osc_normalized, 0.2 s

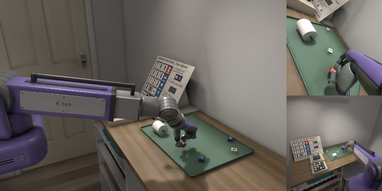R 653 -143 35, 3 -7 -100, 91 41 0, 0, tips 18 32 105, 19 61 105, 7 32 78, -8 29 70, -17 31 61. Base. Camera 163 -818 558, 40 85 -34, 90 -44 -4

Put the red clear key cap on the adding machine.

[-0.052, 0.307, 0.201, 0.032, 0.014, 0.217, 1.00, 0.000, 0.000, 0.000, 0.000, 0.007, 0.000, 0.000, -0.003, -0.015, 0.001, -0.004, -0.014, 0.003, -0.002, -0.016, 0.000, 0.000, 0.000]
